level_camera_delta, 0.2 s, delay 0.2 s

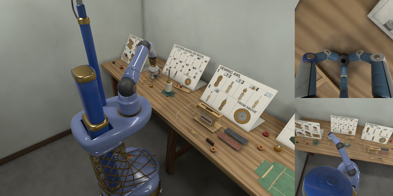R 49 853 1495, 7 96 25, 70 14 -71, 26, tips 0 -22 133, 18 10 132, -17 10 133. Base. Camera 1659, -1 60 80, 100 3 0

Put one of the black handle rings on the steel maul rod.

R500488500500500500484t500504497i494496496m506496495 B500500500
